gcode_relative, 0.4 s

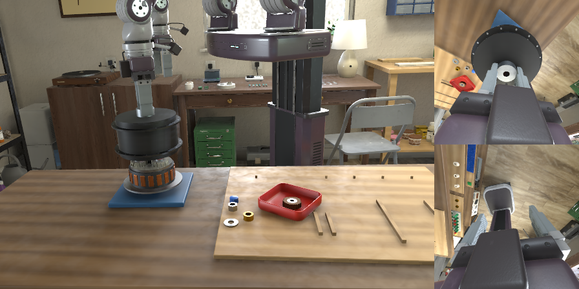R 317 -148 247, 0 0 -100, 0 -100 0, 94. L 499 247 218, 0 0 -100, -14 -99 0, 39. Base. Camera 726 1093 412, -41 -85 -32, -89 45 -4

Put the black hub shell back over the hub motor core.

T2 G91 G1 X-0.5 Y0.5 Z-7.7 A0.0 B0.0 C0.0 S28.4
